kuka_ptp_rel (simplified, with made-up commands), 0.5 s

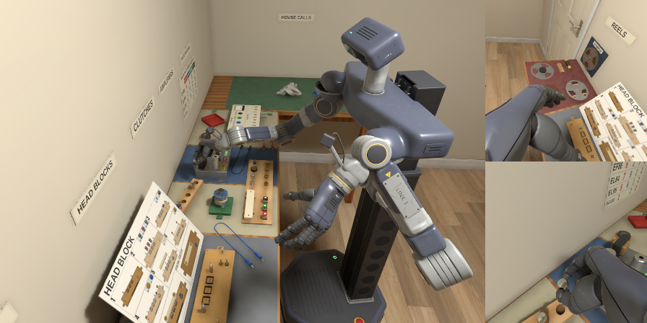R joints 40 43 -66 94 -5 -83 113, 617 -238 135, 60 22 -77, 35 -94 0, 5, tips 15 32 124, 17 61 125, 7 44 66, -10 40 59, -21 40 53. L joints 95 84 -35 122 80 -104 110, 376 395 418, 67 -37 -65, -28 -93 24, 96, tips 15 12 123, 21 -106 124, 4 -106 125, -13 -107 122, -28 -104 102. Torso joints 557. Base. Camera 514 922 972, -7 -80 -59, -100 9 -1

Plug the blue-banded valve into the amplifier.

R: PTP_REL {A1 19.29, A2 -2.43, A3 0.78, A4 10.21, A5 7.77, A6 2.68, A7 -14.44}
R: GRIP(0.0)
R: SET_middle({middle_x 0.1, middle_y 1.1, middle_z -3.3})
R: SET_ring({ring_x -0.2, ring_y 1.7, ring_z -1.3})
R: SET_little({little_x -0.8, little_y 2.1, little_z -2.6})
L: PTP_REL {A1 0.01, A2 -0.16, A3 -0.15, A4 0.05, A5 -0.15, A6 0.08, A7 -0.06}
